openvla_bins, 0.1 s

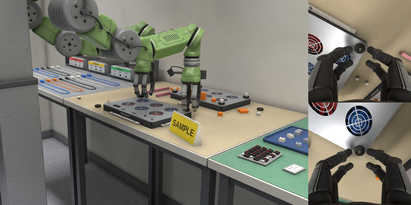R 137 12 1244, 1 97 25, 29 -24 93, 31, tips 19 -24 146, 18 23 147, -18 23 147, -18 -24 147. L -40 -41 1437, 1 97 26, 37 -24 90, 32, tips 18 24 147, 18 -24 147, -18 -23 147, -18 23 147. Base. Camera 382, 1 -97 -26

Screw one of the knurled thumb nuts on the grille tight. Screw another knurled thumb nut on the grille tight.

127 127 131 130 87 117 64 128 128 128 128 128 128 128 128 128 128 128 128 128 127 131 129 85 117 63 128 128 128 128 128 128 128 128 128 128 128 128 128 128 128
